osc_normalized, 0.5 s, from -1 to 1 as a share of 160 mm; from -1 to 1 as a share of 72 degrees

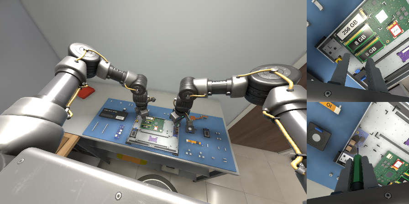R 489 -45 127, 0 0 -100, -72 69 0, 16. L 493 181 100, 0 0 -100, -81 -59 0, 30. Base. Head 14 48. Camera 127 19 699, 65 16 -74, 24 -97 0

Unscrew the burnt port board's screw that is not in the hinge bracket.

[-0.004, -0.001, -0.043, 0.000, 0.000, 0.000, 1.00, 0.000, 0.000, 0.000, 0.000, 0.000, 0.000, 0.45, 0.000, 0.000, 0.000, 0.000, 0.000]
